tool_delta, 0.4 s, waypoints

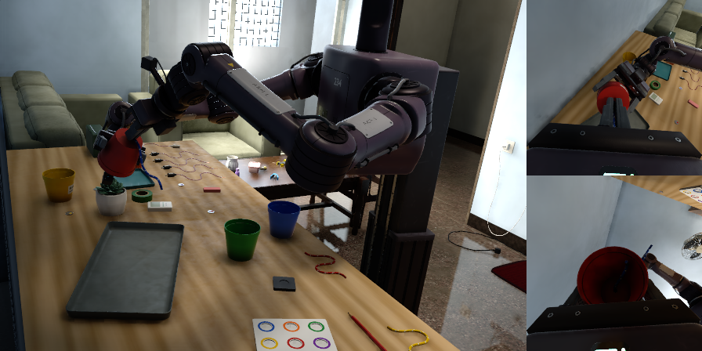R -282 344 1063, 33 -22 -92, 89 38 24, 78. L -257 299 1052, -63 64 44, 58 0 82, 4. Base. Camera 607, 3 33 94, 100 -9 0

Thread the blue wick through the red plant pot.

R500500500500500500497 L500501500 B534507485
